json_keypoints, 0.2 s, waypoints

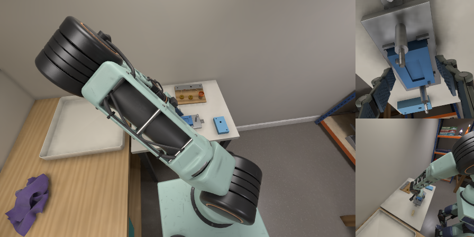R 423 20 43, -4 -49 -87, 100 -4 -2, 72. Base. Camera -10 122 714, 55 -10 -83, -19 -98 0
{"arm": {"points": [427.6, 78.3, 148.2, 377.2, 21.9, 44.2, 469.6, 18.1, 42.6]}, "base": [0.0, 0.0, 0.000]}

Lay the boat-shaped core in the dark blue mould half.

{"arm": {"points": [427.6, 78.3, 178.2, 377.2, 21.8, 74.3, 469.6, 18.2, 72.6]}, "base": [0.4, 0.0, 0.000]}
